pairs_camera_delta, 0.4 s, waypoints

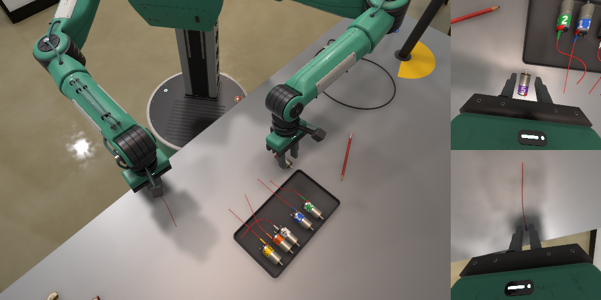R -194 101 850, 1 53 85, -78 54 -32, 15. L 180 26 884, 19 66 73, -74 58 -34, 40. Camera 814, 0 -51 -86

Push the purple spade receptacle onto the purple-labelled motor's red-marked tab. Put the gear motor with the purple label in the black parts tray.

R: position x=+1 y=+9 z=+15 rotation rx=-0.4 ry=+0.2 rz=+0.5 | L: position x=+1 y=+10 z=+17 rotation rx=+0.0 ry=+0.0 rz=+0.2
